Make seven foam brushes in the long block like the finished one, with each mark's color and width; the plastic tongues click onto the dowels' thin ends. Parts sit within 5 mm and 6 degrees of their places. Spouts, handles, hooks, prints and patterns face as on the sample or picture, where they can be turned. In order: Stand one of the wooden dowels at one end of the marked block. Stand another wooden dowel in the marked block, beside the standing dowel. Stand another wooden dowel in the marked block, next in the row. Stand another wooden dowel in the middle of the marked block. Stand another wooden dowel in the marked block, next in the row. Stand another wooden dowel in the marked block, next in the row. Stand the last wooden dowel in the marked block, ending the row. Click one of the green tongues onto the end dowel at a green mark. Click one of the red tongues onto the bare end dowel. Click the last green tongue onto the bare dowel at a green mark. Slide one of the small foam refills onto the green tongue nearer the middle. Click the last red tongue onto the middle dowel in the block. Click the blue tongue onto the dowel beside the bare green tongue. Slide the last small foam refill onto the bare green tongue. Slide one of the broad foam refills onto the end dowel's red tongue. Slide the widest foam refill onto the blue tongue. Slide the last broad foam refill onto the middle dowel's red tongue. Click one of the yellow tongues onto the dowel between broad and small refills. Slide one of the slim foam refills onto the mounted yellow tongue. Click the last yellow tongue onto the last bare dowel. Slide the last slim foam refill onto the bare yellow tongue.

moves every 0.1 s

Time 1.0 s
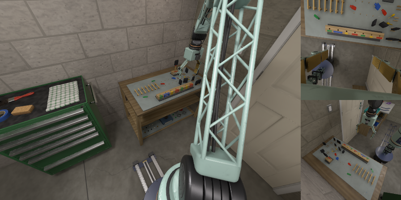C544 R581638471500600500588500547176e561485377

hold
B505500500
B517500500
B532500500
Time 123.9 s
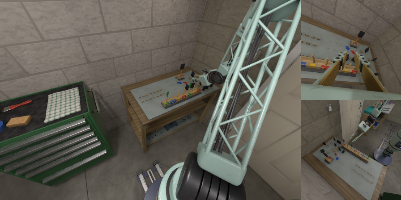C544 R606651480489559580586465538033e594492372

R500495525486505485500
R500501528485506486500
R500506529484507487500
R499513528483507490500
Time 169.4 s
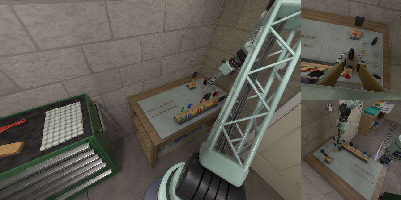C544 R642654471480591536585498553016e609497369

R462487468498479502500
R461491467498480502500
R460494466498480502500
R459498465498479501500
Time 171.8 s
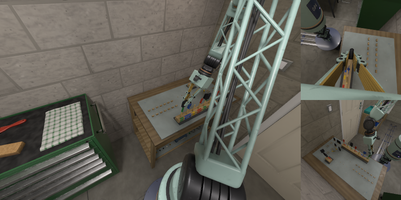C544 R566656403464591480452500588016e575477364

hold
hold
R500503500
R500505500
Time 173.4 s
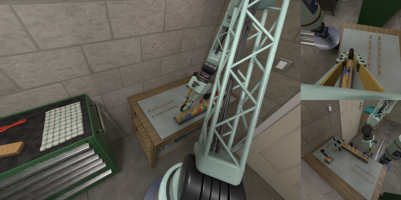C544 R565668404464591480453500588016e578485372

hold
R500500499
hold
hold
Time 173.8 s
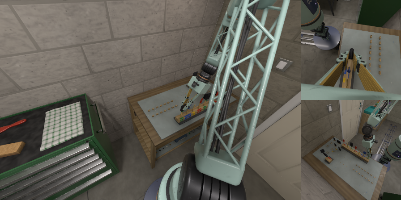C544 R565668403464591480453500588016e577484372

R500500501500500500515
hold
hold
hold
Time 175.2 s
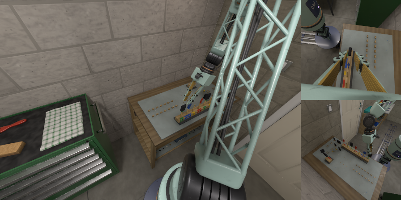C544 R571652408467593483455500589031e575475362

R541499535501505496500
R544501538501505495500
R544502539501505495500
R544502538502505494500
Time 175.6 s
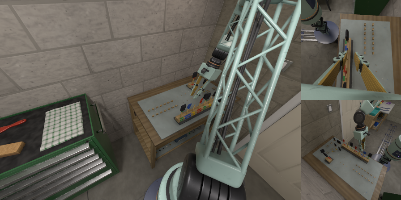C544 R589651424471595485462502592031e582481367

R545502539503505494500
R544501539503505494500
R544501538503505494500
R544503538503505493500
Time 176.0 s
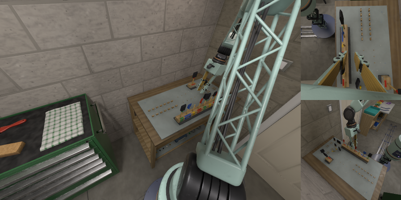C544 R608652440476597489468503595031e589489372

R543506537503505493500
R541511537503505493500
R540517535503505494500
R537522533503505494500
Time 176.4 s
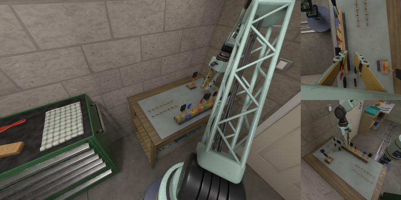C544 R625655455483598492475504597031e596500379

R536528531504505493500
R533535530504506493500
R531540528504505493500
R530543527503505493500
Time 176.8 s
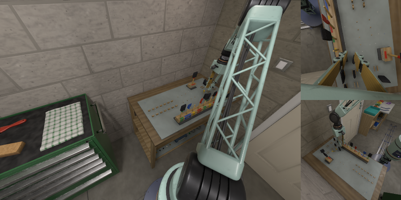C544 R640669467489599495483503598031e603515388

R527542524503505493500
R519535517504505493500
R511528509504505494500
R504517503503503495500
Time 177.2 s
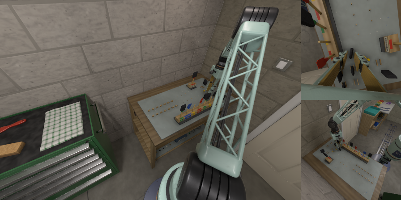C544 R648683475496600498490502600031e607528394

R501512501503502496500
R499505500502501497500
hold
hold
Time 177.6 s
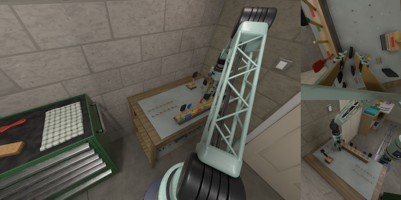C544 R648686475500600500492500600031e605527394

R500501500
hold
hold
R500508500
R500517500
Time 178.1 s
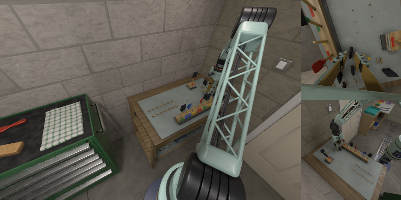C544 R648686475500600500492500600031e605528395

R500528500
R500532500
R500529500
R500521500
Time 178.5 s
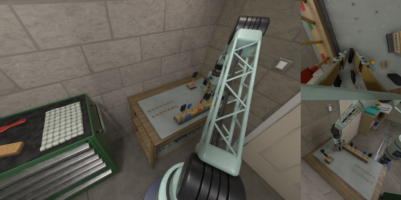C544 R648698475500600499492501600031e607536398

R500512499
R500507500
hold
hold
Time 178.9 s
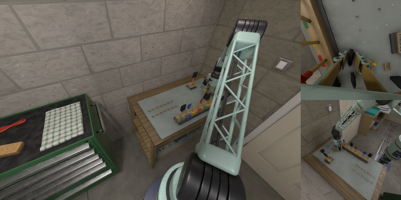C544 R648703475500600500492500600031e608538399

hold
hold
R500500500500500500469
hold
hold
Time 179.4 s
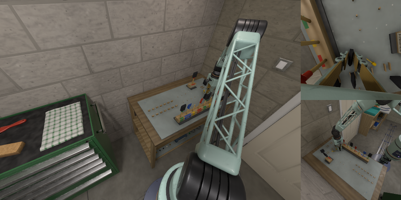C544 R648703475500600500492500600022e608538399

hold
hold
hold
R500495500
R500487500
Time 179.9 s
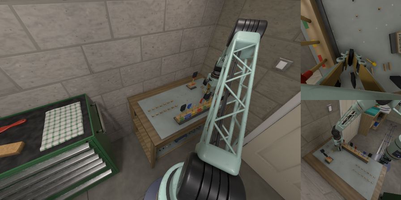C544 R648703475500600500492500600015e608538399

R500474500
R500462499
R500453497499498500500
R502448494499496501500
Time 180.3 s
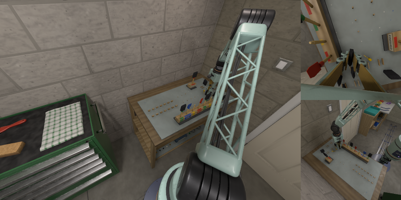C544 R648690475501600501492499600015e605527394

R504446491499494501500
R505446487499492501500
R505447483498490501500
R507449480498488500500
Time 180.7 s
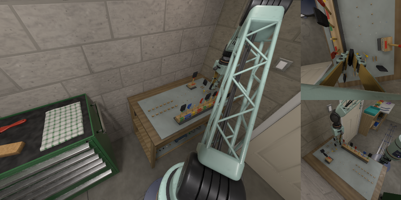C544 R650665469500600501480499598015e603511385

R509456475498488500500
R511468466498488501500
R512487466499488501500
R510504472499489501500
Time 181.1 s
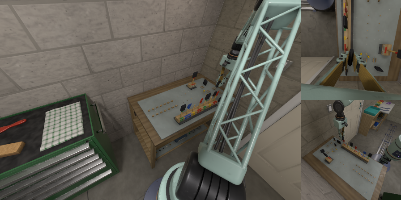C544 R654651457500600501462499593015e603499374

R506515483498491500500
R503515493498493500500
R501509499499496499500
R500504500
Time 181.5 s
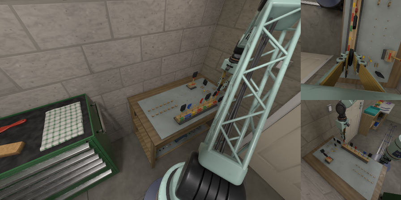C544 R656656452500600500453500588015e605500373

hold
hold
hold
hold
R500502500
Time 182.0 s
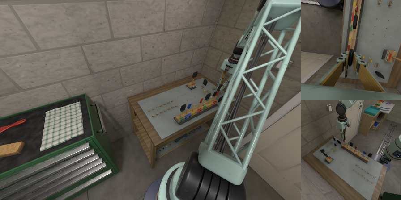C544 R656656452500600500453500588015e605500374

R500505500
R500508500
R500510500
R500514500
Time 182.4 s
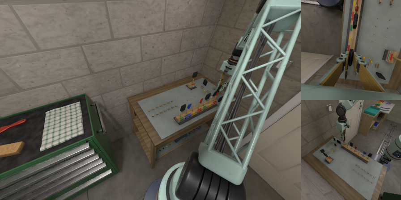C544 R656660452500600500453501588015e606501375

R500517500
R500519500500499500500
R500518500
R500517500500500500500
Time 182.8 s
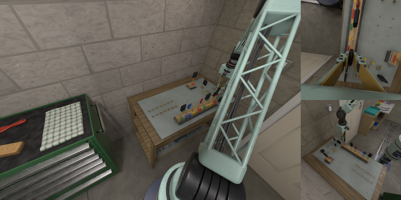C544 R656667452500600499452501588015e607505377

R500515499
hold
R500504500
R500502500
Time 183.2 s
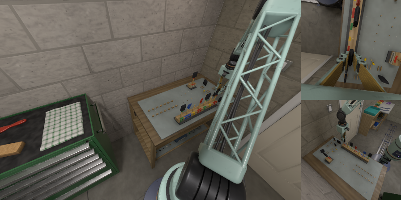C544 R656669452500600499452501588015e608506378

R500500500
R500499500
hold
hold
R500500500500500500514
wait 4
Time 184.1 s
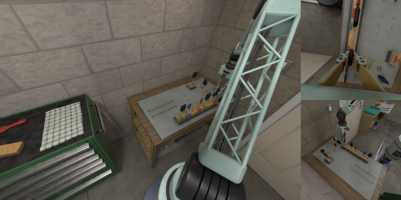C544 R656668452500600499452501588015e608506378

hold
hold
hold
hold
hold
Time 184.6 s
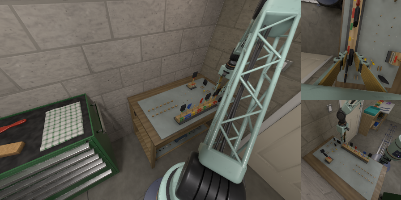C544 R656668452500600499452501588030e608506378

R500496500
R500490500
R500479500
R500468500
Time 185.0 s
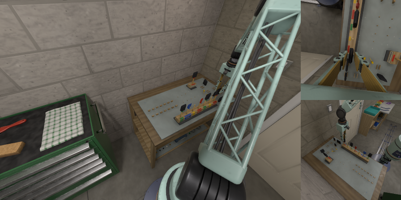C544 R656662452500600500452501588030e607504376

R499462503499501502500
R500462508497502505500
R501472517496502508500
R501482528496503509500
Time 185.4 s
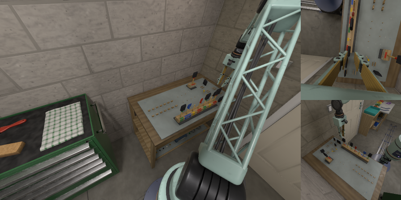C544 R656647457493600496455500589030e606501375

R500494537496503510500
R500505542496503510500
R501516539496504510500
R500523534497504509500
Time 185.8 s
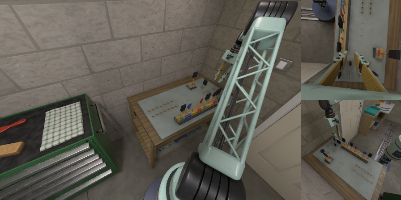C544 R656649473480597490459501591030e613522387

R501529528497503509500
R500534522498503509500
R500539518498503508500
R499541514499503507500
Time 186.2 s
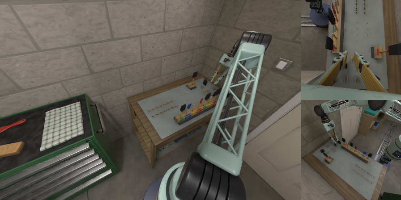C544 R656661482470594487462501593030e620551397

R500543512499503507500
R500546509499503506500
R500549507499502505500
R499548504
